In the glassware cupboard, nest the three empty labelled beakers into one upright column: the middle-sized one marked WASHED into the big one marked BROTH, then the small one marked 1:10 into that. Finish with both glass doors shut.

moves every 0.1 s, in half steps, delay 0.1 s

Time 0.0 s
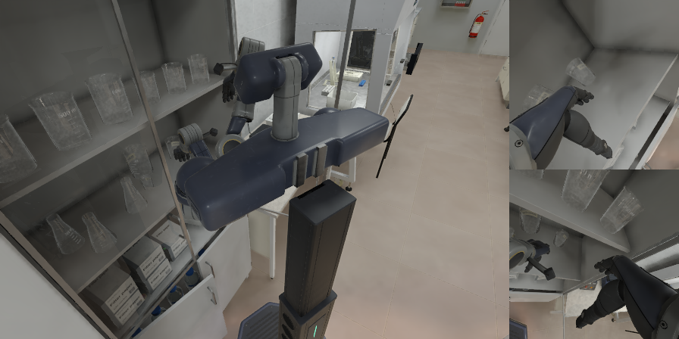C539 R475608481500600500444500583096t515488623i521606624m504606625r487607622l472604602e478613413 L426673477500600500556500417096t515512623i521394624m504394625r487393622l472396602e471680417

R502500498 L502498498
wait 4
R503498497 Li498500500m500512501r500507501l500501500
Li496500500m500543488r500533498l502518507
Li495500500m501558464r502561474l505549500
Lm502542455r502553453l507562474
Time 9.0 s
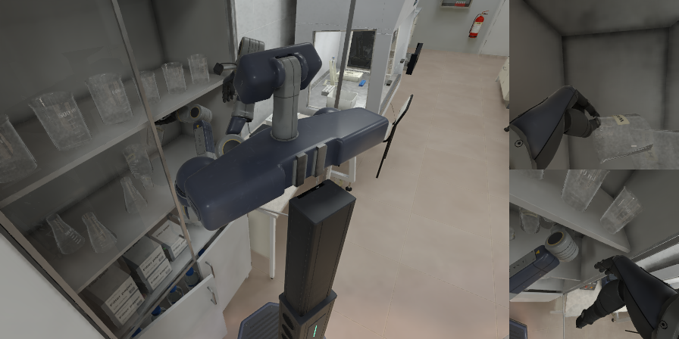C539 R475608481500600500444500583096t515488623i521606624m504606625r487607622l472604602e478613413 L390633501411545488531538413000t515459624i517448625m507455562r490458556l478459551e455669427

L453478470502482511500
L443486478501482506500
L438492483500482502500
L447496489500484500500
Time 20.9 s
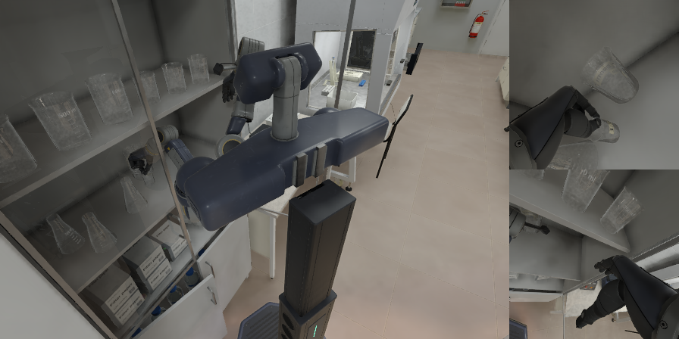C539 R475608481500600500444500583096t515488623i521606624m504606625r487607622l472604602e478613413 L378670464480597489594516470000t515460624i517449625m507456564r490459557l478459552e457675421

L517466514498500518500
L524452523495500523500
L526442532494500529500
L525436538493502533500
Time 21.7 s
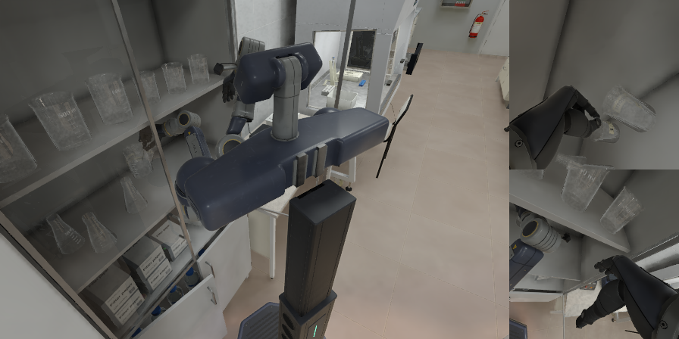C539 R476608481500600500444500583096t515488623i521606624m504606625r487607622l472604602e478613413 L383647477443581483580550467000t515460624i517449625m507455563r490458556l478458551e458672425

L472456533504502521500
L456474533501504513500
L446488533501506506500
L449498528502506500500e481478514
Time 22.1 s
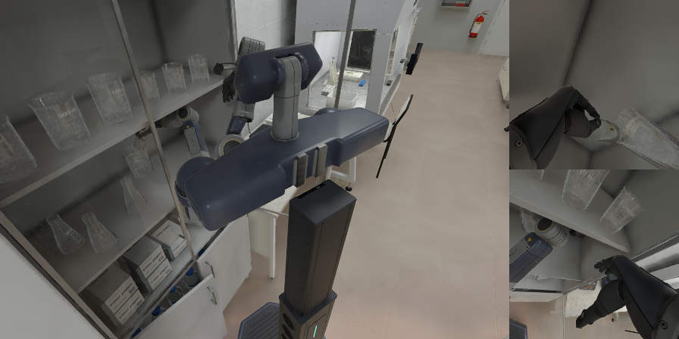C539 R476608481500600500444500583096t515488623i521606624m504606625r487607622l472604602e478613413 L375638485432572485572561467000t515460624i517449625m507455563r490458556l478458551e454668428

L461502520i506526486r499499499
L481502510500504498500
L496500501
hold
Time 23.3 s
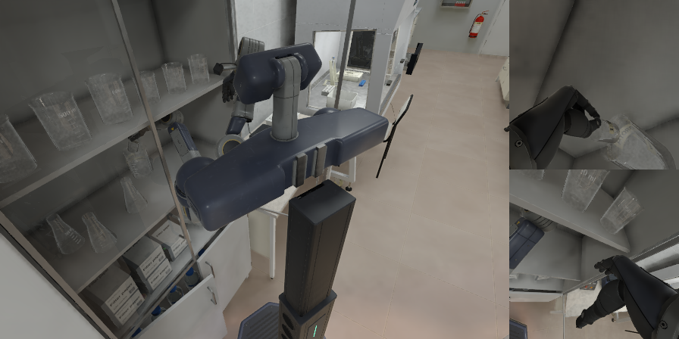C539 R475608481500600500444500583096t515488623i521606624m504606625r487607622l472604602e478613413 L365645488442582497578553467000t515460624i517449625m507455563r490457556l478458551e450665429

L496530501496500481500
L496530501496500481500
L494530501496500483500t505473486i505526486
L494528501496500483500
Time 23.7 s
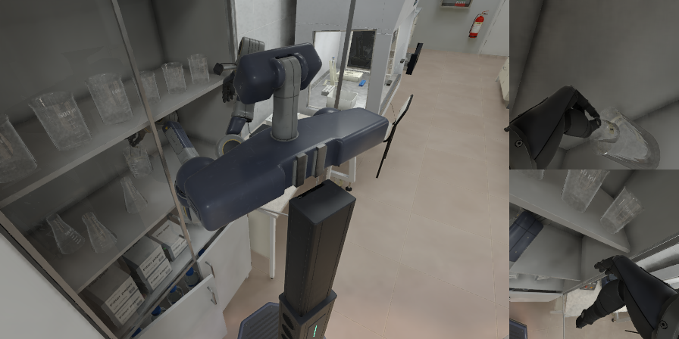C539 R475608481500600500444500583096t515488623i521606624m504606625r487607622l472604602e478613413 L364652488455589494585540465000t515460624i517449625m507455563r490457556l478458551e449663431

L494526501498500481500
L494524499498500481500
L495524497496500483500
L497522497496500483500
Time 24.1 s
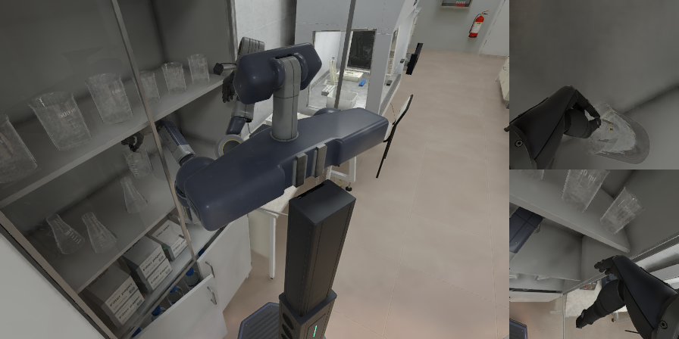C539 R475608481500600500444500583096t515488623i521606624m504606625r487607622l472604602e478613413 L362659489468595492590527465000t515460623i517449625m507455563r490457556l478458551e446659433

L501522496496500481500
L505524497496500483500
L504526499497500487500
L506526499498500491500
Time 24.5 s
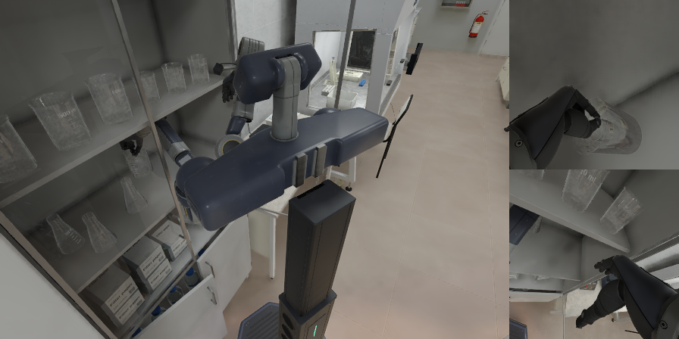C539 R475608481500600500444500583096t515488623i521606624m504606625r487607622l472604602e478613413 L362665488481598488592513464000t515460623i517448625m507455563r490457556l478458551e444655434

L507524497
L506520499
L506514499
hold
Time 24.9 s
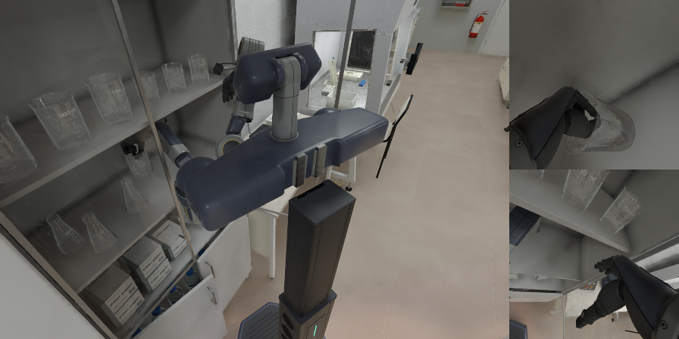C539 R475608481500600500444500583096t515488623i521606624m504606625r487607622l472604602e478613413 L363670488484598488593511464000t515460623i517448625m507455563r490457556l478458551e444657433

hold
hold
Lt503486495i502514494
Lt501500500i500501500
Lt500501500i500499500
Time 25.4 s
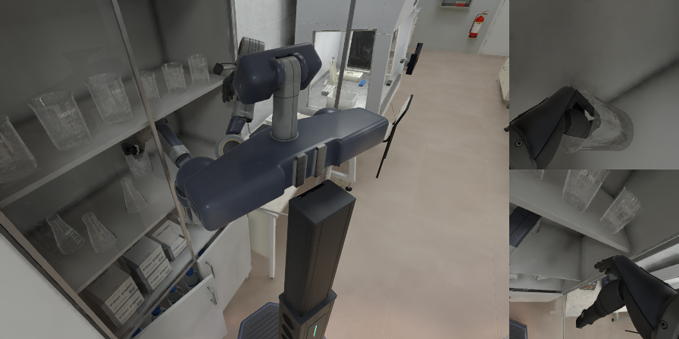C539 R475608481500600500444500583096t515488623i521606624m504606625r487607622l472604602e478613413 L363671488484598488593511464000t515460623i517448625m507455563r490457556l478458551e444657433

Lt500502500i501498500
Lt500503499i500497499
Li500497499
Lt500503500
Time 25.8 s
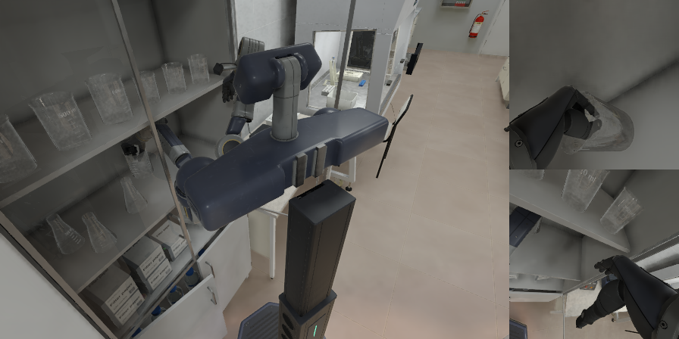C539 R475608481500600500444500583096t515488623i521606624m504606625r487607622l472604602e478613413 L363671488484598488593511464000t516463624i517445626m507455563r490457556l478458551e444657433

Lt499504500i499497500
Lt499505501
Lt499506501i499496501
L502496498t499507501i500495501
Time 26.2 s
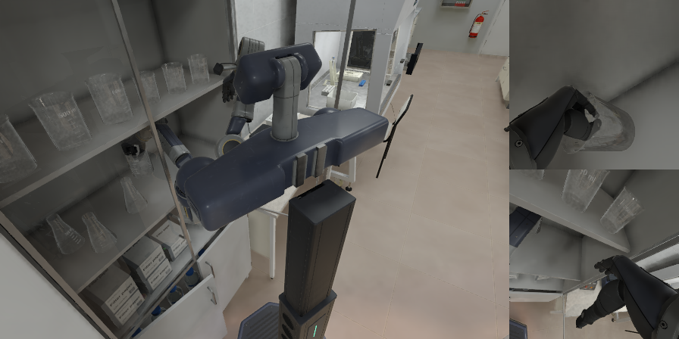C539 R475608481500600500444500583096t515488623i521606624m504606625r487607622l472604602e478613413 L363671488484598488593511464000t515462623i516445624m507455563r490457556l478458551e444657433

L502488498t499507501
L500478498t499507501
L498468498t500507501i500495501l500500501
L499466496501500504500t500503500i500498500
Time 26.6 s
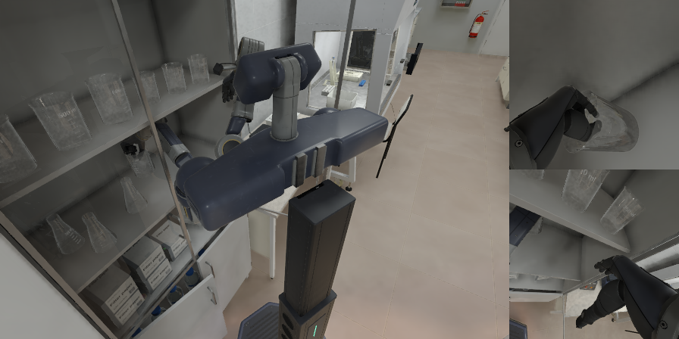C539 R475608481500600500444500583096t515488623i521606624m504606625r487607622l472604602e478613413 L363669488484598488593511464002t515466623i517442625m507455563r490457555l478458551e444656433

L500470498504500511500t500498500i499500500m500500503r500502502l501502502
L504474501505500515500m500500505r500502506l500501503
L506476501504500517500t500497501m500503506r500501505l501502505
L506476499503500517500m499501506r500500503l500500504
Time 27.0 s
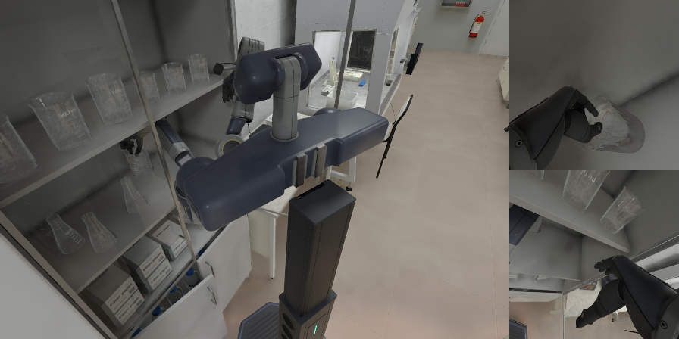C539 R475608481500600500444500583096t515488623i521606624m504606625r487607622l472604602e478613413 L362662488477597490592518464005t515467624i516440625m507456566r490459558l478460553e444656434

L508476500503500517500m499499504r500500502
L510476500504500517500m500499504r500500502l500500502
L511476498504500517500
L511472496504500517500m500500502r500500502e515512495
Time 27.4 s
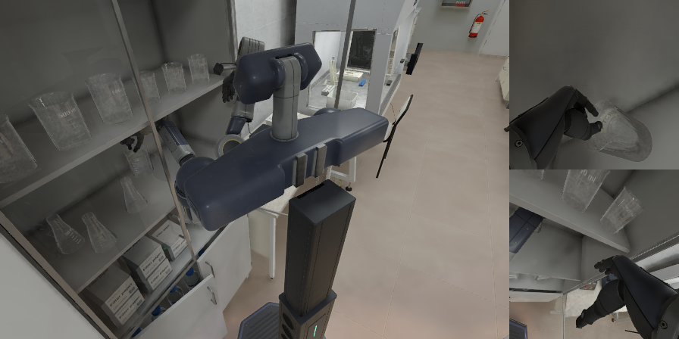C539 R475608481500600500444500583096t515488623i521606624m504606625r487607622l472604602e478613413 L363657489464593493588531465003t515466625i516440625m506456572r490459562l478460557e446660432

L511472494503500517500r500500502l501500501
L511472496503500515500r500500502
L511472496503500515500r500500502
L509480498504500511500l500501501
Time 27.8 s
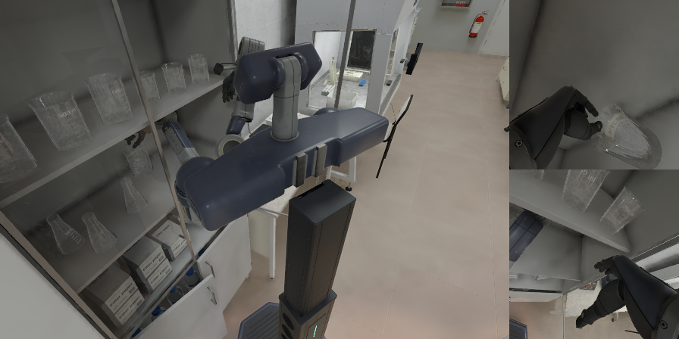C539 R475608481500600500444500583096t515488623i521606624m504606625r487607622l472604602e478613413 L364651488453588495584543466002t515466625i516440625m506456574r490459565l478460559e449663431

hold
L502496498500500502500
L502498498l501500500
hold
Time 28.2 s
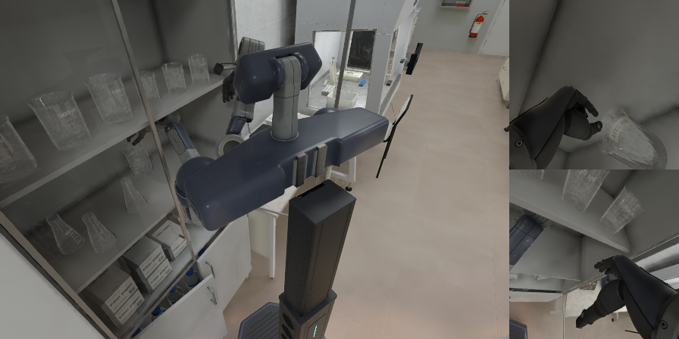C539 R475608481500600500444500583096t515488623i521606624m504606625r487607622l472604602e478613413 L365648488448586496581548466002t515466625i516440625m506456574r490459566l478461560e450664430

R510492500503502497500t500505501i500495501m500495500r500495500l500497502 L514500493500500502500
R522482501510504492500 L535500481501502506500
R535472501515504487500t500505501i500494501m500495500r500495500l500497502 L556500469502502511500
R546464504518506481500t500506500i500495500m500495500r500495500l500496502 L570502462501502515500
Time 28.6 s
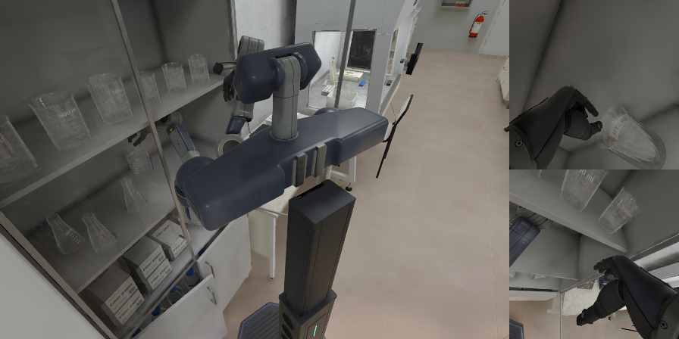C539 R477606482504600503445499583095t515492624i521601625m504602625r488602622l472602604e478613414 L367649487446584497580549466002t515466625i516440625m506456574r490459566l479461560e452667428

R552458505522508476500t500506500i500495500m500495500r500495500 L579504456501502516500
R554454505524510474500t500505500i500496500m500495500r500495500l500497501 L586504453500502518500
R556452504524510474500t500505500i500496500m500495500r500495500 L588506451502500519500
R560450499522512472500t500506500i500495500m500495500r500495500l501500500 L589508449502500521500
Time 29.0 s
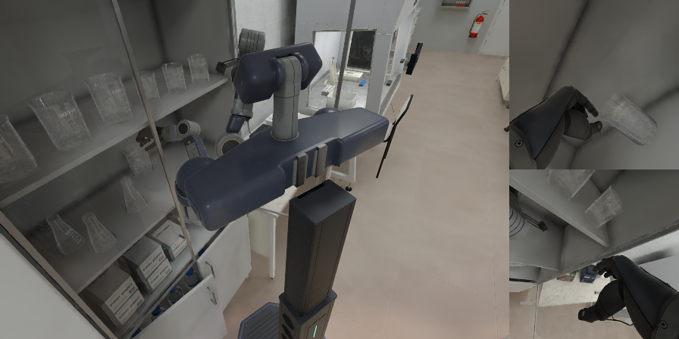C539 R488597484521596519449494586082t515499624i521595625m504596625r488596622l472598606e477612417 L384649477436577499572559465002t515466625i516440625m506456574r490459566l479461560e460679417

R563448493522514472500t500505500i500496500m500495500r500495500l501494503 L587510449500500520500
R563448491520516474500t500505500i500496500m500495500r500495500l500485504 L587512449500500520500
R564448489518518473500t500505500i500496500m500495500r500495500l500497501 L587514449501498523500
R564448487518518471500t500505500i500496500m500495500r500495500l500498501e497500540 L587518449501498523500
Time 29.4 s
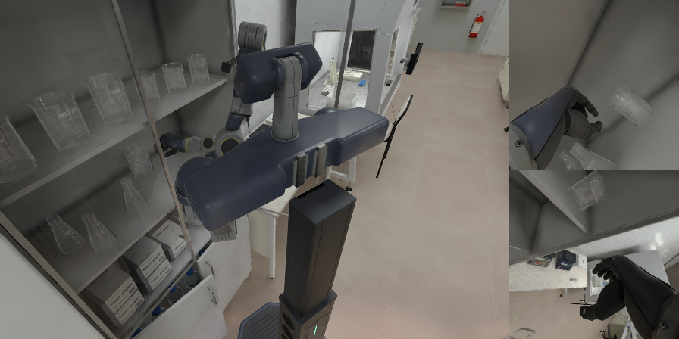C539 R502585484542585531457489590070t515505624i521589626m504590625r488590622l472590609e477612422 L402651467425566500562571465002t515466625i516440625m506456574r490459566l479461560e466689400

R563448481518520473500t500505500i500496500m500495500r500495500l500495500e499498545 L587518449500500520500
R563450475514522472500t500504500i500495500m500495500r500495500l500493501e500496537 L586516451500502518500
R564452469512522474500t500504500i500495500m500495500r500495500e501496535 L586514451503504517500
R564452467514524474500t500504500i500495500m500495500r500495500l500497500 L588510451503506513500
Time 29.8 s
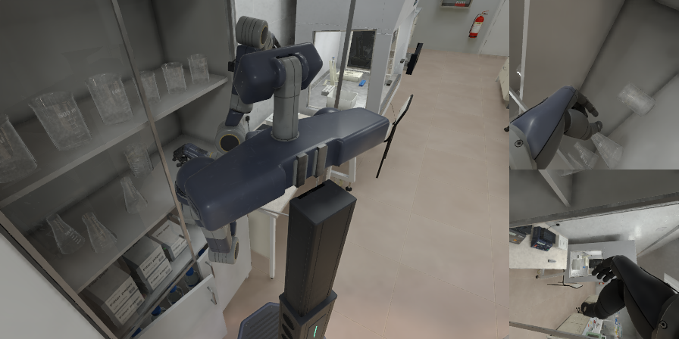C539 R517573480564570533468485594058t515511624i521584625m504584625r488584622l472583610e477611430 L421654456415553501549580465002t515466625i516440625m506456574r490459566l479461560e466695383

R563454464512526474500t500504500i500495500m500495500r500495500 L583504455502506511500
R560460460509528475500t500504500i500495500m500495500r500495500l500497500e504500540 L576502459500506508500
R558464457509528477500t500504500i500495500m500495500r500495500l500497500e505498542 L565502465501504506500
R556466459507528477500t500504500i500495500m500495500r500495500l500497500 L553502474501504504500
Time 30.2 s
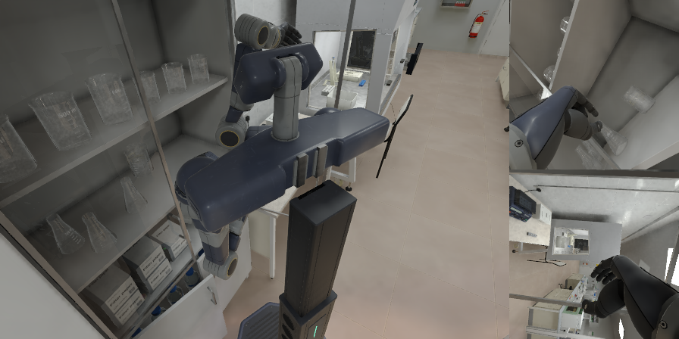C539 R531562471581553524484481597047t515516624i521577626m504577625r488577622l472580610e477610437 L439655446411545507540585464002t515466625i516440625m506456574r490459566l479461560e464696374

R552468458507530477500t500504500i500495500m500495500r500495500l500497500 L536502483501502504500
R549472455507532479500t500504500i500495500m500495500r500495500l500497500
R544476456505532478500t500504500i500494500m500495500r500495500l500497500
R540480457502532480500t500504500i500494500m500495500r500495500l500496500
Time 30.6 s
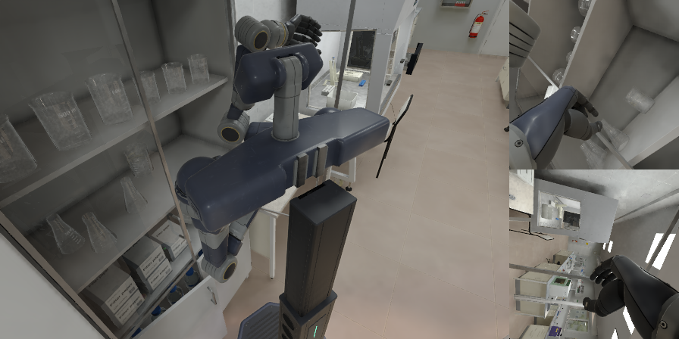C539 R543555461593537507503476597036t515520624i521571626m504571625r488571622l472576610e478610445 L446656442410542510537586464002t515466625i516440625m506456574r490459566l479461560e464696372

R537484461502532480500t500504500i500494500m500495500r500495500l500496500
R534488464504532480500t500504500i500494500m500495500r500495500l500496500 L502498498
R531490468502532480500t500504500i500494500m500495500r500495500l500495500
R530494474500532480500t500504500i500494500m500495500r500495500l500495500
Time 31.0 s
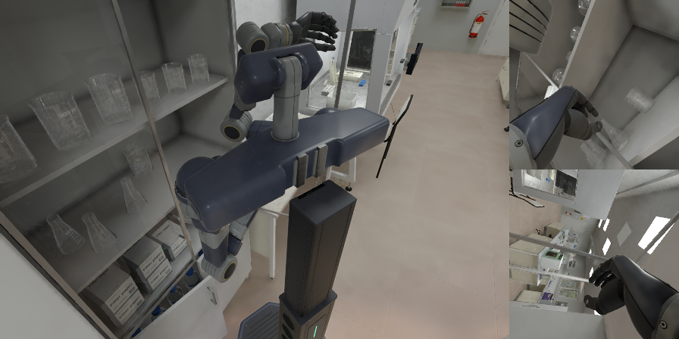C539 R551550452596523484522472593024t515525624i521563626m504565625r488564622l472572610e480613453 L446656442410542509537586464002t515466625i516440625m506456574r490459566l479461560e464696372

R529498480500532480500t500505500i500494500m500495500r500495500l501494500
R529502488500530480500t500505500i500494500m500495500r500495500l501494500
R529508496500530480500t500505500i500494500m500495500r500495500l500494500
R532510503498530479500t500505500i500494500m500495500r500495500l500494500
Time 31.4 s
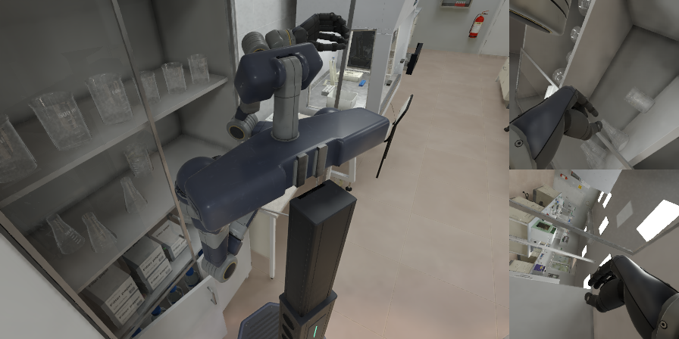C539 R557549447592508461539467586012t515531624i521556626m504558625r488558622l473564610e485621465 L446656442410542509537586465002t515466625i516440625m506456574r490459566l479461560e464696372

R537514508499530477500t499505500m500495500r500495500l500494500
R542518513499530477500t499505500m500495500r500496500l500494500
R550524517497528477500t500505500l500494499
R561528519495526474500t500505500
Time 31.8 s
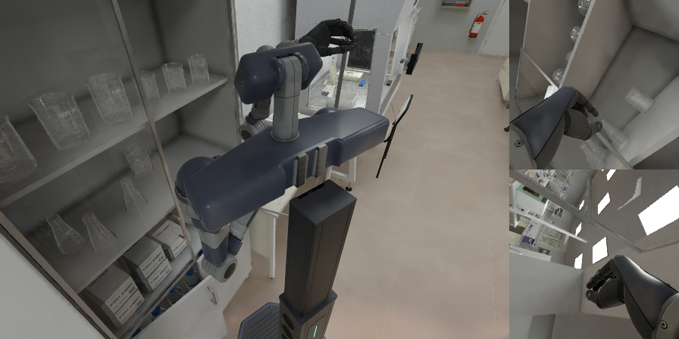C539 R564552448580493440552459575000t515537625i521551626m504552626r488552622l472557610e495634478 L446656443410542509537586464002t515466625i516440625m506456574r490459566l479461560e464696372

R566530514493524476500t500504500
R566528506494522478500t501506498i500496499m500499499
R559524500496518481500t501510496i500494497m500498498
R547520498495512485500t501510496e553552501
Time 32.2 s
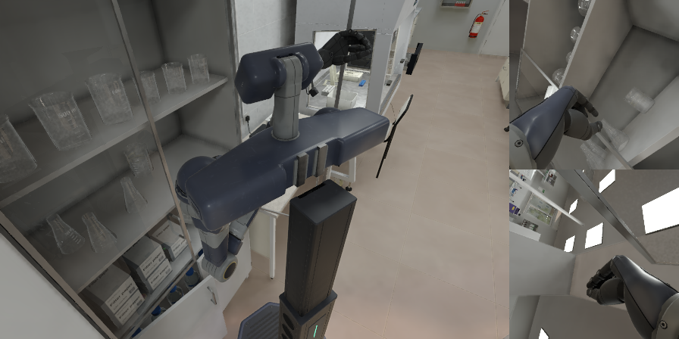C539 R578557452564476427558452566000t515540625i521551626m504550625r488551622l472553609e513652486 L446655443410542509537586464002t515466625i516440625m506456574r490459566l479461560e464696372

R531512497496508489500t501505499i500498499m500499500e531534497
R499500496500500500500t501504499
Rt501503499i500501500m500500501
Rt501502499
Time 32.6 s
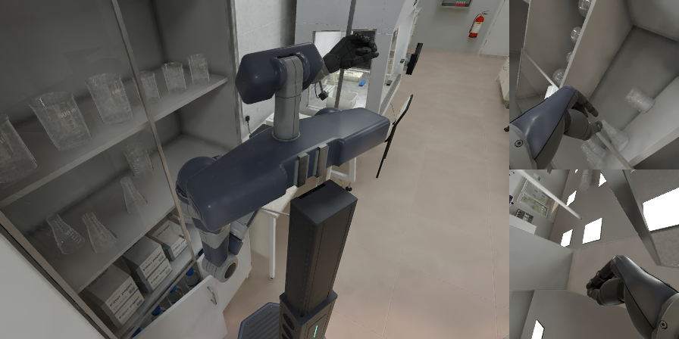C539 R581559452560473425558450564000t514540625i521549625m504549625r488551622l472553609e518656487 L446655443410542509537586465002t515466625i516440625m506456574r490459566l479461560e464696373

hold
Rt501503499
Rt501504499
Rm500500499
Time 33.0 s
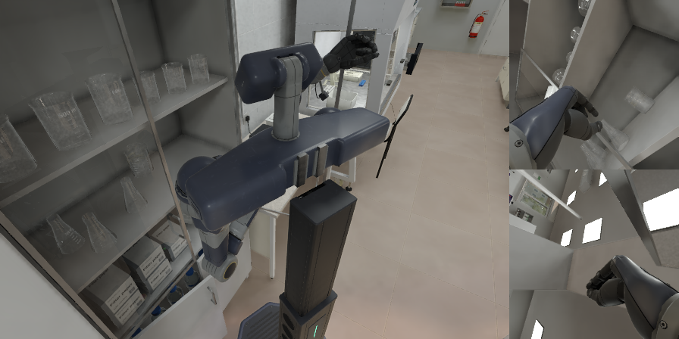C539 R581559452560473425558450564000t514539624i521548625m504549625r488551622l472553609e518656487 L447655443410542509537586464002t515466625i516440625m506456574r490459566l479461560e464696372

hold
hold
Rt501504498
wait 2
R496500501500496500500
R489498506500490500500
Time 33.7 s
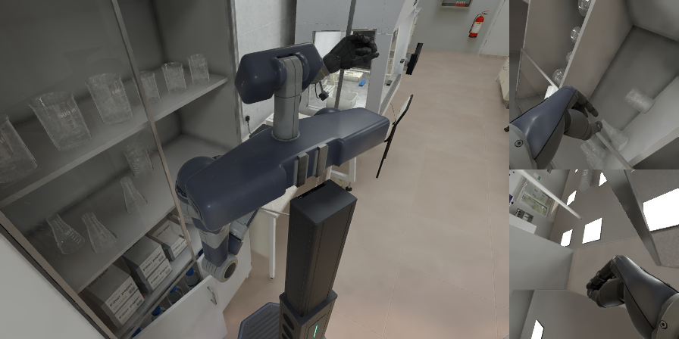C539 R581559452561473425558450565000t514539624i521548625m504550625r488551622l472553609e518656487 L447655443410542509537586464002t515466625i516440625m506456574r490459566l479461560e464696372

R484498509500484500500
R481498510502482500500
R483500511502484500500
R488500508500486500500
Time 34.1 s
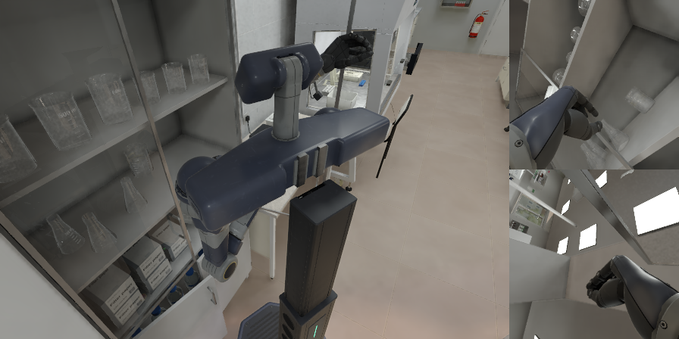C539 R578559455569473433550450571000t514539624i521548625m504550625r488551622l472553609e513656484 L446656443410542509537586464002t515466625i516440625m506456574r490459566l479461560e464696372

R495498503
R500498498500498500500
hold
R501500496
Rt500504499
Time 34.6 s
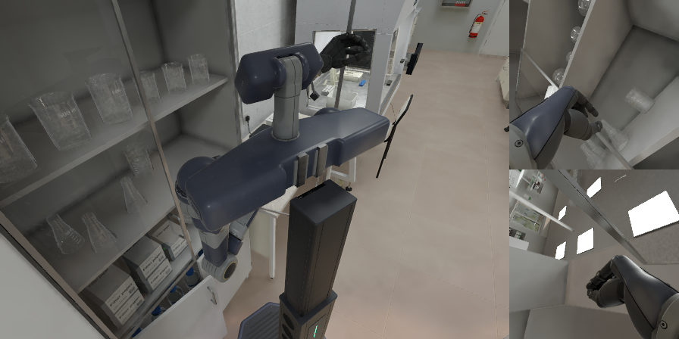C539 R577559457572473436546450573000t514539624i521548625m504550625r488551622l472553609e511656482 L446655443410542509537586464002t515466625i516440625m506456574r490459566l479461560e464696372

hold
R501498494
Rt501504499
R501500494
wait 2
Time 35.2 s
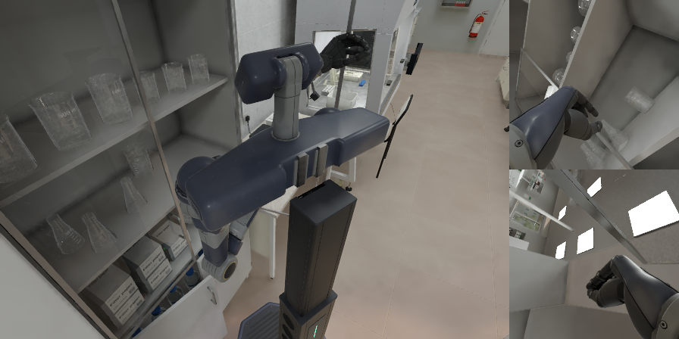C539 R577559456572473436546450573000t514539624i521548625m504550625r488551622l472553609e511656482 L446655443410542509537586464002t515466625i516440625m506456574r490459566l479461560e464696372

hold
R501500496
R501504496 L501506496
R501512496e498514500 L501512496e500514500
R501518496e498520502 L500518498e502524502
R500522498e498524502 L500524498e501528504
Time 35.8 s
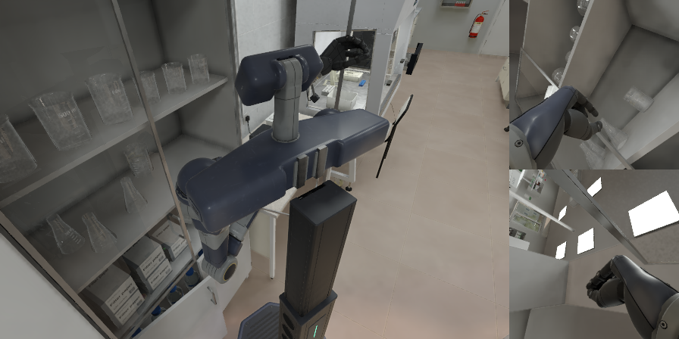C539 R577561456572473436546450573000t514539624i521548625m504550625r488551622l472553609e511658482 L446658442410542509537586464002t515466625i516440625m506456574r490459566l479461560e464697372

R500530498i501502500e500530500 L500530498e500532502
R501536496e500538500 L500536498e500538500
R501542496e502544498 L500540498e500540498
R501546496i500502500e505550497 L501546496e499540496
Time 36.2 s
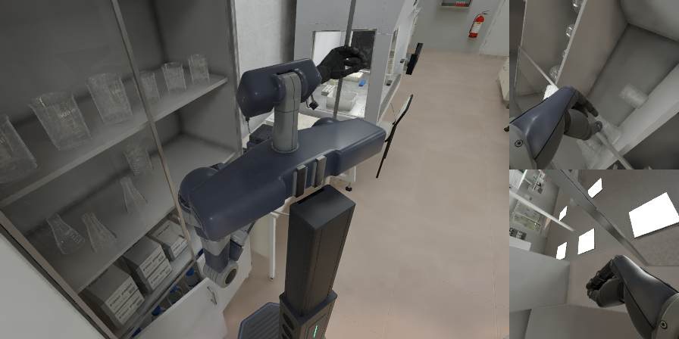C539 R577569456572473436546450573000t514539624i522548625m504550625r488551622l472553609e511664482 L446665443410542509537586464002t515466625i516440625m506456574r490459566l479461560e464704372

R501548496i500502500e507552495 L501548496e497540495
R501542496i500502500e502546498 L500542498e498540498
R501540496e502542500 L500540498e500540500
R501538496e500540500 L500540498e500540500
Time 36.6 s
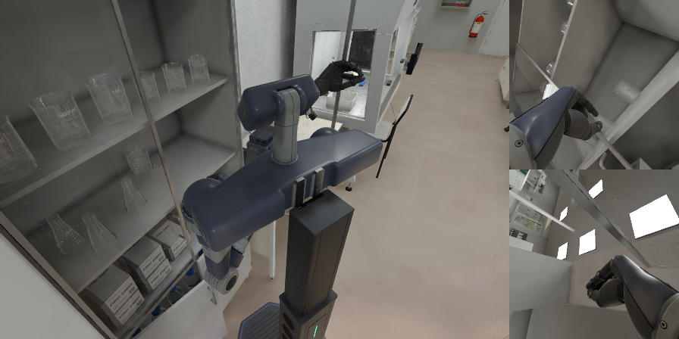C539 R577579456572473436546450573000t514539624i522548625m504550625r488551622l472553609e511675481 L446675443410542509537586465002t515466625i516440625m506456574r490459566l479461560e463713371

R501538496e500540500 L501538496e500540500
R501538496e500540500 L501538496e500540500
R501538496e500538500 L501536496e500540502
R501538496t500503499e500540500 L500538498e500540500
